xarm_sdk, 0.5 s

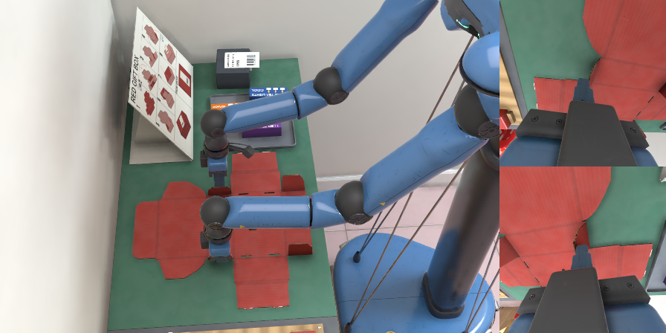R 610 -78 72, 0 7 -100, -1 -100 -7, 0. L 610 168 73, 0 -8 -100, 0 -100 8, 0. Base. Camera 549 1071 1529, -1 -64 -77, -100 5 -3
right.set_servo_cartesian([610.1, -77.9, 72.1, -175.7, -0.2, -0.6])
right.set_gripper_position(0)
left.set_servo_cartesian([610.3, 167.6, 73.2, 175.3, 0.2, 0.0])
left.set_gripper_position(0)
base.move(0.0, 0.0, 0.0)

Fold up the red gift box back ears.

right.set_servo_cartesian([610.5, -39.0, 50.6, -168.0, 0.1, -0.4])
left.set_servo_cartesian([610.0, 126.7, 50.8, 168.1, -0.3, 0.0])
left.set_gripper_position(1)
base.move(0.1, 0.1, 0.0)
